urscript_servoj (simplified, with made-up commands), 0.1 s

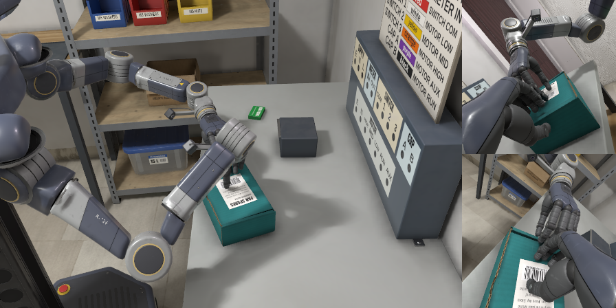R joints 32 59 -48 80 77 -95 -43, 516 -121 888, -5 2 -100, 22 97 0, 41, tips 15 22 124, 21 72 126, 4 83 128, -12 73 122, -27 75 110. L joints 35 72 -95 74 -28 44 92, 520 -36 881, 5 -61 -79, -6 79 -62, 28, tips 15 -25 124, 21 -69 125, 4 -67 125, -13 -70 122, -27 -72 109. Torso joints 485. Base. Camera 310 -941 1614, 21 77 -61, 95 -29 -4
right: servoj([0.5623, 1.0297, -0.8379, 1.4011, 1.3421, -1.6552, -0.7471])
right: rq_move(147)
right: set_thumb([0.015, 0.022, 0.124])
right: set_index([0.021, 0.072, 0.126])
right: set_middle([0.004, 0.083, 0.128])
right: set_ring([-0.012, 0.073, 0.122])
right: set_little([-0.027, 0.075, 0.110])
left: servoj([0.6084, 1.2642, -1.6496, 1.2852, -0.4869, 0.7719, 1.6095])
left: rq_move(181)
left: set_thumb([0.015, -0.025, 0.124])
left: set_index([0.021, -0.069, 0.125])
left: set_middle([0.004, -0.067, 0.125])
left: set_ring([-0.013, -0.070, 0.122])
left: set_little([-0.027, -0.072, 0.109])
set_torso([0.485])
set_base([0.000, 0.000, 0.0000])

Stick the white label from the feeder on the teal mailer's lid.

right: servoj([0.5707, 1.0865, -0.8165, 1.4005, 1.3981, -1.6885, -0.7179])
right: rq_move(66)
right: set_thumb([0.015, 0.010, 0.124])
right: set_index([0.021, 0.084, 0.126])
right: set_middle([0.005, 0.108, 0.124])
right: set_ring([-0.012, 0.084, 0.122])
right: set_little([-0.027, 0.086, 0.109])
left: servoj([0.6800, 1.3085, -1.6473, 1.3426, -0.4783, 0.7865, 1.6442])
left: rq_move(88)
left: set_thumb([0.015, -0.008, 0.124])
left: set_index([0.021, -0.084, 0.126])
left: set_middle([0.004, -0.089, 0.125])
left: set_ring([-0.012, -0.082, 0.122])
left: set_little([-0.027, -0.085, 0.109])
set_torso([0.484])
set_base([0.000, 0.000, -0.0001])
